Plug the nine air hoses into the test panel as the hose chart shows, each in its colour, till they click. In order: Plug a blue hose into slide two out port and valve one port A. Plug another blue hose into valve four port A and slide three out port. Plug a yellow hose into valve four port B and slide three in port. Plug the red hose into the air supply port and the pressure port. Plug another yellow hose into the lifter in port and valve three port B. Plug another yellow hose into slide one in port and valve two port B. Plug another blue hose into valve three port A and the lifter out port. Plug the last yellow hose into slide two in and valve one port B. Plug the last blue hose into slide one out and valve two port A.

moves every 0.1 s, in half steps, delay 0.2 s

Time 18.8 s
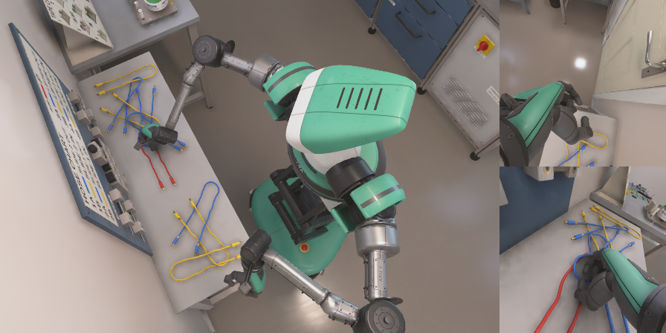C568 R393854413478597485443500582004t518534605i518562608m506544574r490541566l479539560e463761453 L485786269432572486431442543014t518474606i517432608m506457574r490460566l479461560e569739246

Ri500495500
Rt499499502
Ri501495500
Ri501495500
Ri501495500
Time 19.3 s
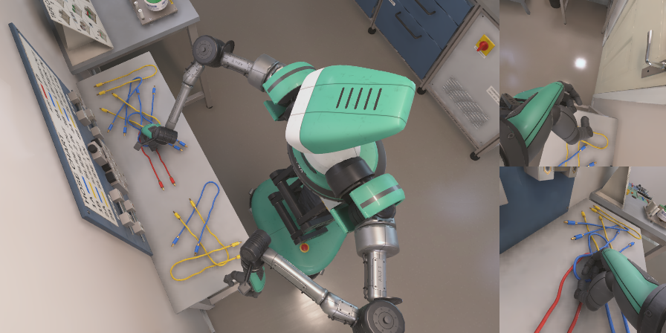C568 R393854413478597485443500582002t518533605i518557608m506543574r490540566l479539560e463761453 L485786269432572486431442543014t518474606i517432608m506457574r490460566l479461560e569740246

Ri500495499
Ri500495499
Ri500495499
Rt499500501i500499499
Rt500506499i501495497m500500499r500500499l500500499
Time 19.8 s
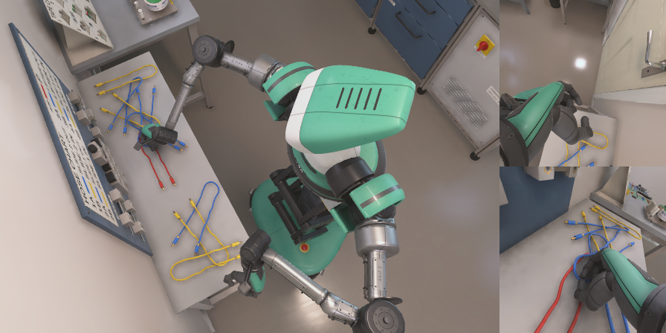C568 R393854413478597485443500582000t518533605i519551608m506543574r490540566l479539560e463761453 L485786269432572486431442543014t518474606i517432608m506457574r490460566l479461560e569740246

Rt501514495i503489492m500500497r500500497l500500497
R502514504t502521489i504482485l501500497
Rt502522488i505481484m500500497r500500497
Rt502522487m500500497r500500497l501501498
Ri505480483m500500497l501501498
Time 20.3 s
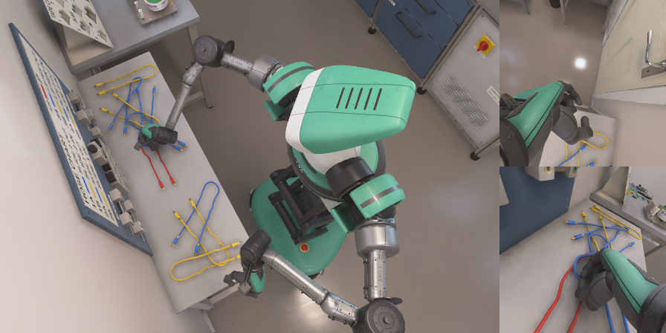C568 R393854413478597485443500582000t518535605i520550607m506544572r490540564l479539557e463761453 L485786269432572486431442543014t518474606i517432608m506457574r490460566l479461560e569740246

Rm500500497r500500497l500500498
Rm500500497r500500497l500500498
Rm500500497l500500498
Rm500500497r500501497l500501498
Rm500500497l500501498
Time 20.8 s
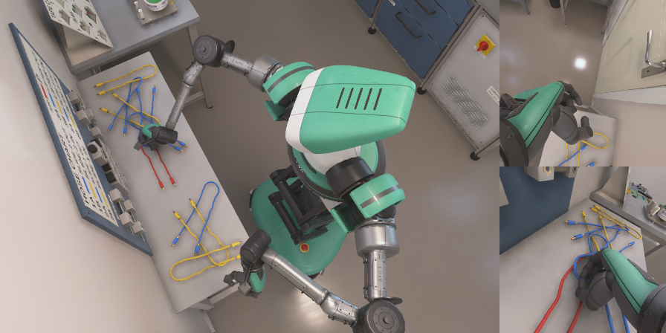C568 R393854413478596485443500582000t518536605i519550607m506545568r490540559l479540554e464761453 L485786269432572486431442543014t518474606i517432608m506457574r490460566l479461560e569740246

Rm500500497
Rm500500497r500501499l500501499
hold
Rr499501499
Rr499501499
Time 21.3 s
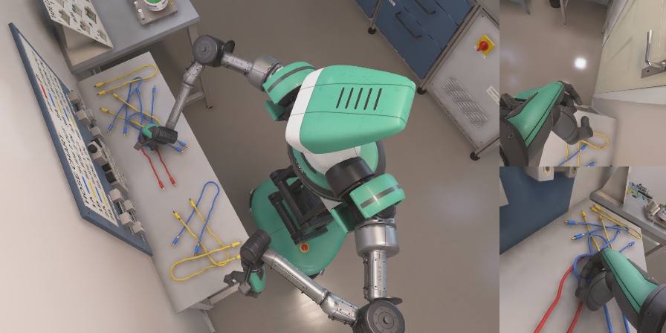C568 R393854413478596485443500582000t518536605i519550607m506545564r490541557l478541551e464761453 L485786269432572486431442543014t518474606i517432608m506457574r490460566l479461560e569740246

R502512504
R510486492r500501499
R518462475500500500500e503482507
R529454455t503523485i506479481e497478499
R542466444e494486492
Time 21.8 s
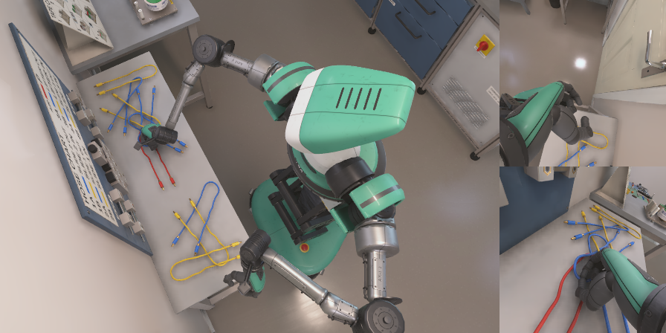C568 R395852412479597485443501582000t518536606i519550608m506545563r490543556l478542551e464759454 L484786269432572486430442543014t518474606i517432608m506457574r490460566l479461560e569740246

R550480438
R550486438t503523484i506478480
R548492439
R547494440
R548498439
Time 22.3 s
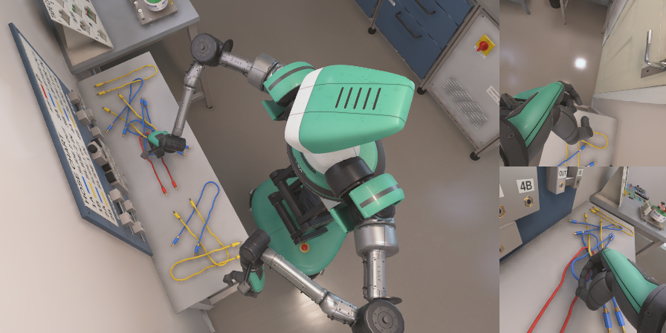C568 R405845398478596485443500582000t518537607i519550609m506545563r490543556l478542551e462758450 L484786269432572486430442543014t518474606i517432608m506457574r490460566l479461560e569739246

R551498440
R551498440e481498458
R550500438
R550500438
R550500438
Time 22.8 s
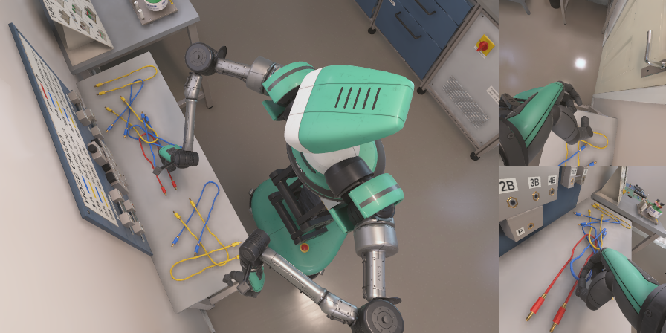C568 R418844381478596485443500582000t518537607i519550609m506545563r490543556l478542551e457758440 L484786269432572486430443543014t518474606i517432608m506457574r490460566l479461560e569740246

R548498439
R549500441499500498500
R547500446
R539500454
R525500470
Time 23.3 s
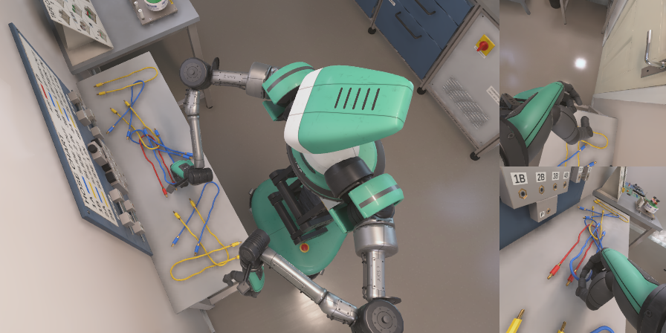C568 R429844367478596485443500582000t518537607i519550609m506545563r490543556l478542551e453761427 L484786269432572486430442543014t518474606i517432608m506457574r490460566l479461560e569740246

hold
hold
hold
hold
hold
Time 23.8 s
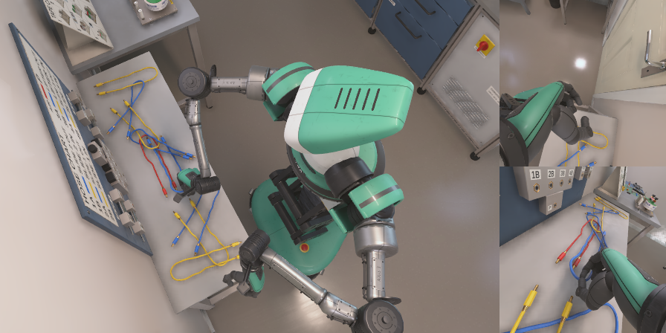C568 R434844362479596485443501582000t518537607i519550609m506545563r490543556l478542551e453762424 L484786269432572486430442543014t518474606i517432608m506457574r490460566l479461560e569740246

hold
R499500503
hold
Rt503524483
hold
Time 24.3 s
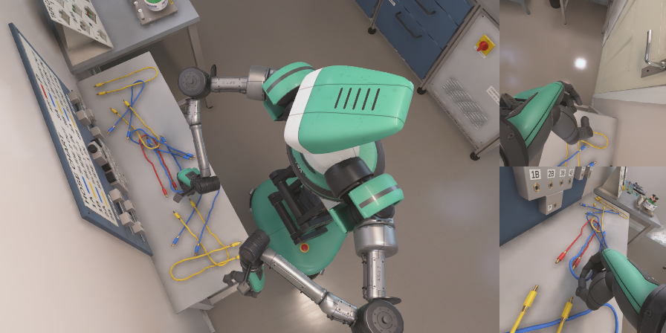C568 R433844363479596485443501582000t518537607i519550609m506545563r490543556l478542551e453762424 L484786269432572486430442543014t518474606i517432608m506457574r490460566l479461560e569740246

hold
Ri506478479
hold
R502480499 L499498509508498499500
R502444499495500498500 L495496526523494497500
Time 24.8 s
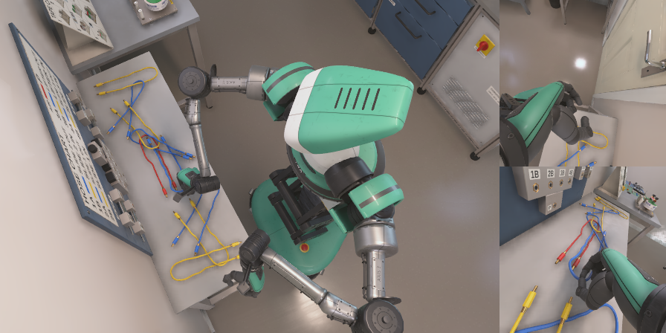C568 R433844363479596485443501582000t518537607i519550609m506545563r490543556l478542551e453762424 L484786269432572486430442543014t518474606i517432608m506457574r490460566l479461560e569740246

R503414497486502497500 L492492544540488497500
R505402496475504493500 L490490560552484496500
R508402494468504490500 L489490567560482495500
R510402494463506489500e522466573 L489490567565482495500
R512404493461506488500e526470567 L489490567565484495500
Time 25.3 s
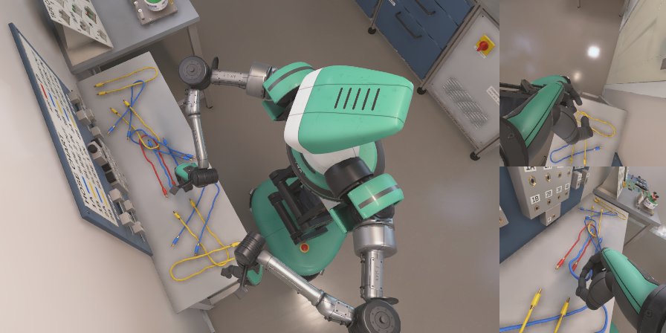C568 R434828362481595474445512583000t518537607i519550609m506545563r490543556l478542551e455754435 L483785279434575501426435519014t518474606i517432608m506457574r490460566l479461560e566740247

R511404491461508488500e527478565 L489488567565484495500
R512404493461508488500e528484558 L489490567565482495500
R514404492461508490500e528484553 L489490567565482495500
R520404490464508491500 L489492567565482495500
R528402484466508490500 L488492565565484495500
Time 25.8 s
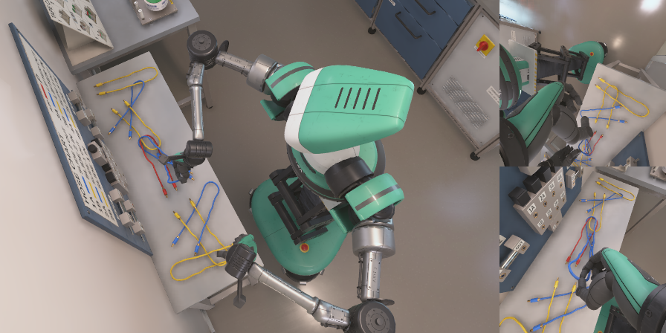C568 R437803358487582444453545576000t518537607i519550609m506545563r490543556l478542551e462749450 L480782297435569531424442472014t518474606i517432608m506457574r490460566l479461560e566745246

R536402483470510491500 L488492565565482495500
R542400481472508490500 L488490565565482495500
R545400479475508491500 L490492565563482496500
R549400478475506493500e505468496 L492494564561484496500e512538497
R555400475477506492500 L492494555555484497500
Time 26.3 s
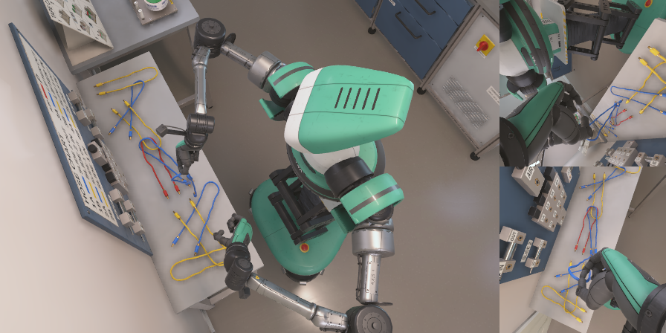C568 R445778353487565425463567564000t518537607i519550609m506545563r490543556l478542551e465744455 L476779315432549554429472435014t518474606i517432608m506457574r490460566l479461560e567755245

R555400475477508492500 L494494544542488498500
R555400475477508492500 L495496526528492499500
R555402475477508492500 L499500513
R551410477480506493500
R542426481482504494500
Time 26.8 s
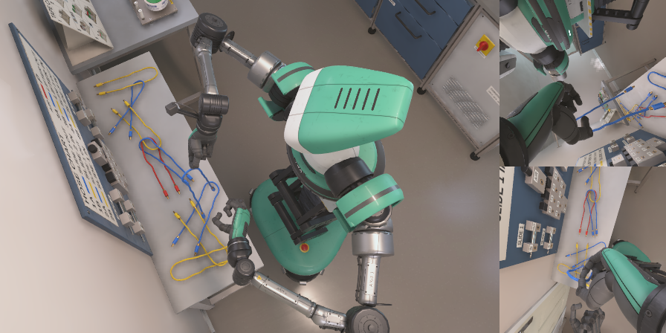C568 R459752347485550415472581552000t518537607i519550609m506545563r490543556l478542551e465735451 L474777326426530561436499423014t518474606i517432608m506457574r490460566l479461560e568761245

R527450487488502496500e504474490
R512476493495502498500e504484498
Re503492501
hold
R498500501t504521484i505482482
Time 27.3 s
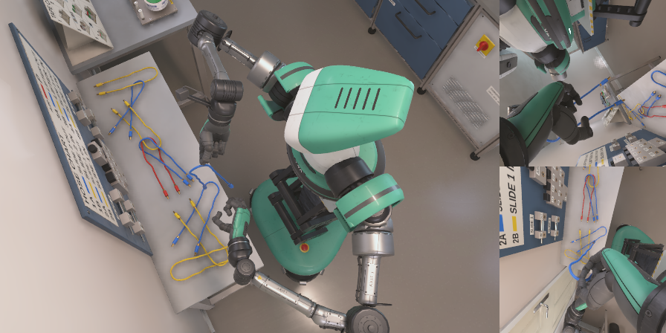C568 R466738343483541411476586544000t518539607i520548608m506545563r490543556l478542551e465730448 L475777326426529561436500423014t518474606i517432608m506457574r490460566l479461560e568761245

L500498500
hold
Rt501504497i501499497m500500501r500500501l500500501 L501498502
Rt501505497i501498497m500499503r500499503l501499502 L501498502
Rt501508496i501495496m500499504r500499504l501499503
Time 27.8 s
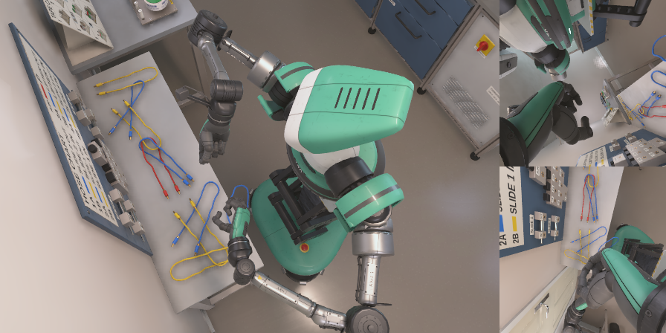C568 R466739343483541410476586544000t517540606i520547607m506545563r490543556l478542551e465730448 L475777326426529561436500423014t518474606i517432608m506457574r490460566l479461560e568761245

Rt503518488i502485488m500500499r500501499l500500499
Rt503513492i502489492r500501497
Rt502508495i502493495
Rt502503498i501498498m500501497r500501498l500501498
Rt501500499i500501500
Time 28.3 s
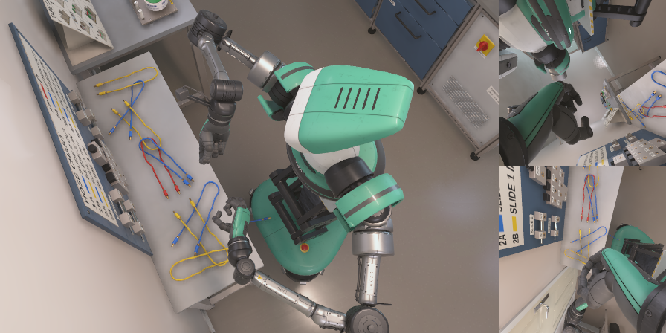C568 R466739343483541411476586544000t516540606i519549607m506544563r490543556l478541551e465730448 L475777326426529561436500423014t518474606i517432608m506457574r490460566l479461560e568761245

Rt501499499m500500501r500500501l501500501
Rm500499504r500499503l501499503
Rm500499505r500498504l501499503
Rt501505497i501496497m500499504r500499503l501499503
Rt502514492i503488491m500500502
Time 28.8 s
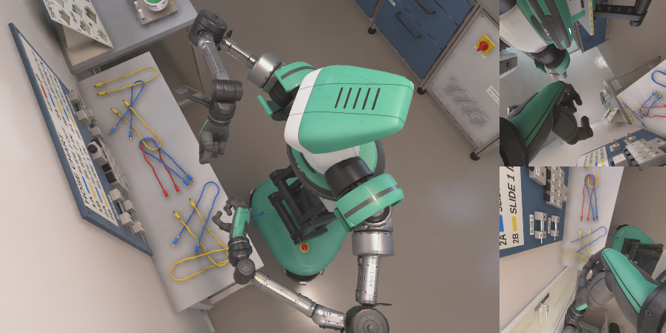C568 R466739343483541411476586544000t517538605i519551607m506544564r490543557l478541552e465730448 L475777326426529561436500423014t518474606i517432608m506457574r490460566l479461560e568761245

Rt503519487i504483486m500500499r500500499l500500499
Rt503515491i503487490m500500497r500501497
Rt502510494i502491493m500500497l500501498
Rt502506497i502495497m500500497r500501497l500501498
Rt501501500i501499500m500500497l500501498
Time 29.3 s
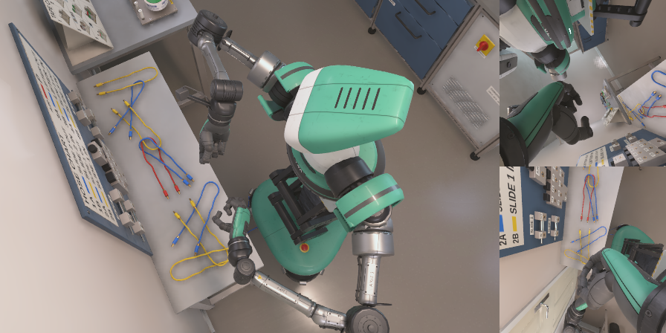C568 R466739343483541411476586544000t517539605i519551607m506544564r490543557l478541552e465730448 L475777326426529561436500423014t518474606i517432608m506457574r490460566l479461560e568761245

Rt500499500i499500500m500501498r499501499
Ri498501500m500501502r499500501l501500501
Rm500500504r500499503l501499503
Rt500501500m500499504r500498503
Rt502510495i502491495m500499503r500499503l500499503
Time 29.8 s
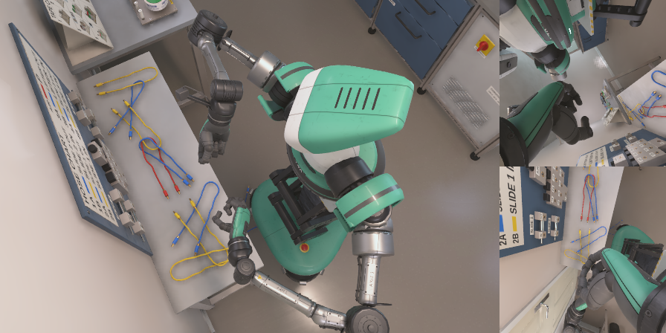C568 R466739343483541411476586544000t517538605i520551607m506545564r490543557l479542552e465730448 L475777326426529561436500423014t518474606i517432608m506457574r490460566l479461560e568761245

Rt503518489i503485488m500500501r500500501l500500501 B496500499
Rt503518487i504484487m500501498r500501498l500501498 B486500499
Rt502514491i503488491m500500497 B470500500
Rt502509494i503492495m500500497 B455500500
Rt501504497i502496498m500500497r500501498l500501498 B444500499
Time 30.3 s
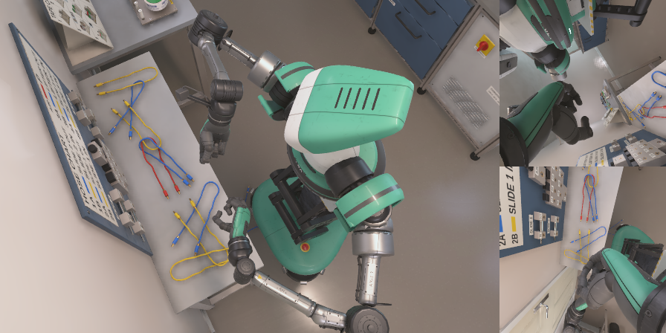C568 R467739344483542411477586545000t517540605i520550606m506544565r490542558l478541553e470730451 L476777327427530561436500423014t518474606i517432608m506457574r490460566l479461560e573761247

Rt500499500i500501501r500501498 B439500499
Rt500499500i500502501m500501499l500500499 B439500500
Rt500499500m500500502r500499501l501499502 B445501500
Rm500500504r500499503l501498503 B455501499
Rt501508496i501492495m500499505r500499504l501499503 B468500499
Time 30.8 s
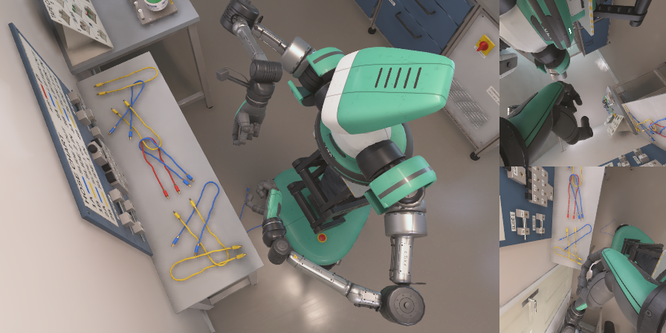C568 R497738360483541410476587544000t517538605i520552607m506545562r490543556l478542551e496730464 L505776343426529561436499423014t518474606i517432608m506457574r490460566l479461560e598761261

Rt503516490i504485489m500500503r500499502 B484500500
Rt503518488i504484487m500501499r500500499l500501499
Rt502514491i503487490m500500497r500501497l500501498
Rt502508495i503493495m500500497
Rt501503498i502497498m500500497r500501498l500501498
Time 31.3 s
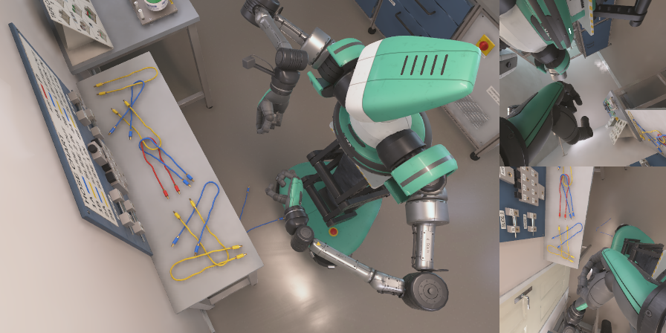C568 R503739363483541411477586544000t517540604i520550606m506545565r490542558l478542552e503730468 L512777346426529561436500423014t518474606i517432608m506457574r490460566l479461560e605761265

Rt501498500i501502500r499501498l500501498
Rt500497501i500503501m500501499l500500499
Ri499502501m500500502r500499501l501499502
Rt500501499i500498499m500499504r500498504l501498503
Rt501511494i502489493m500499504l501499503
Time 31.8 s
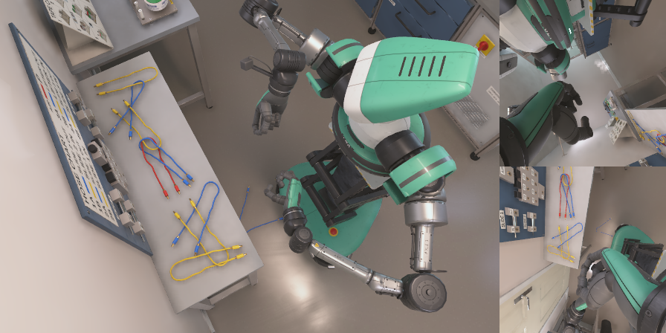C568 R503738364483541411476586544000t517538605i520552607m506545562r490543555l478542551e503730468 L512777347427529561436500423014t518474606i517432608m506457574r490460566l479461560e605761265

Rt503519488i504483487m500500502r500500501
Rt504517491i502490493
Rt518525491i499506508m500496510r500498503
Rt531533489i498547517m498514545r499500531l501497512
Rt537541481i502581500m496563558r495534559l496509539
